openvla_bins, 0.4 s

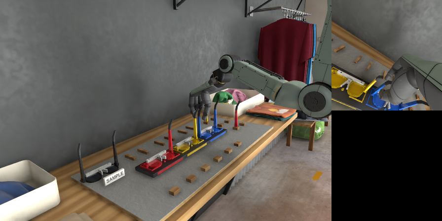R 148 20 1075, 0 96 29, -69 -21 69, 17, tips 20 30 149, 20 82 150, 8 50 87, -13 49 79. Base. Camera 436, -5 -96 -26

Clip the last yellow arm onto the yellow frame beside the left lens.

134 96 113 128 128 128 50 128 128 128 128 128 128 128 129 130 128 128 128 128 128 128
